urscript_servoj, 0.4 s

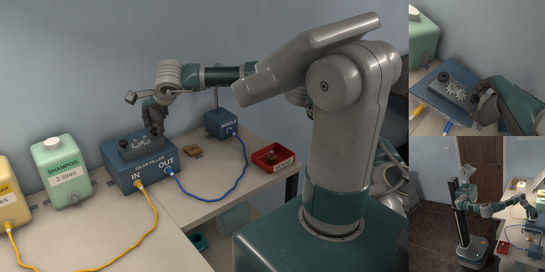R joints 104 25 -99 77 -108 68 -123, 693 -39 953, 1 -1 -100, 100 1 1, 33, tips 15 25 124, 25 73 126, 7 74 126, -10 40 66, -21 39 60. Torso joints 569. Base. Camera -149 300 1491, 73 -43 -54, -55 -83 -7
servoj([1.8155, 0.4373, -1.7194, 1.3509, -1.8876, 1.1864, -2.1469])
rq_move(168)
set_thumb([0.015, 0.025, 0.124])
set_index([0.025, 0.073, 0.126])
set_middle([0.007, 0.074, 0.126])
set_ring([-0.010, 0.040, 0.066])
set_little([-0.021, 0.039, 0.060])
set_torso([0.569])
set_base([0.000, 0.000, 0.0000])

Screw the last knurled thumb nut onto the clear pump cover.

servoj([1.7969, 0.3457, -1.7129, 1.2143, -1.8727, 1.1821, -2.1897])
rq_move(179)
set_thumb([0.015, 0.025, 0.125])
set_index([0.023, 0.068, 0.126])
set_middle([0.006, 0.069, 0.126])
set_ring([-0.010, 0.041, 0.065])
set_base([0.000, 0.000, -0.0036])
